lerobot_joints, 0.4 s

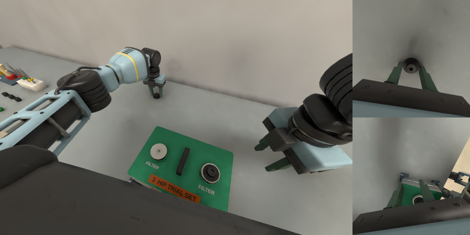R joints 118 45 -72 133 -77 103 -20, 352 -170 1001, 0 0 -100, -94 -34 0, 40. L joints 110 18 -84 35 83 -86 16, 689 264 839, -1 0 -100, -2 -100 0, 44. Torso joints 390. Base. Camera 194 19 1288, 61 15 -78, 25 -97 0
{"right_j1.pos": 118.5, "right_j2.pos": 45.1, "right_j3.pos": -71.7, "right_j4.pos": 133.5, "right_j5.pos": -77.0, "right_j6.pos": 103.3, "right_j7.pos": -19.8, "right_grip.pos": 37, "left_j1.pos": 109.7, "left_j2.pos": 18.0, "left_j3.pos": -84.2, "left_j4.pos": 35.4, "left_j5.pos": 82.8, "left_j6.pos": -85.6, "left_j7.pos": 16.4, "left_grip.pos": 40, "t1.pos": 390.2, "forward.pos": 0.0, "left.pos": 0.0, "turn_left.pos": 0.0}

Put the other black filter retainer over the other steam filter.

{"right_j1.pos": 118.5, "right_j2.pos": 45.1, "right_j3.pos": -71.7, "right_j4.pos": 133.5, "right_j5.pos": -77.0, "right_j6.pos": 103.3, "right_j7.pos": -19.8, "right_grip.pos": 37, "left_j1.pos": 109.7, "left_j2.pos": 18.0, "left_j3.pos": -84.2, "left_j4.pos": 35.4, "left_j5.pos": 82.8, "left_j6.pos": -85.6, "left_j7.pos": 16.4, "left_grip.pos": 0, "t1.pos": 390.2, "forward.pos": 0.0, "left.pos": 0.0, "turn_left.pos": 0.0}
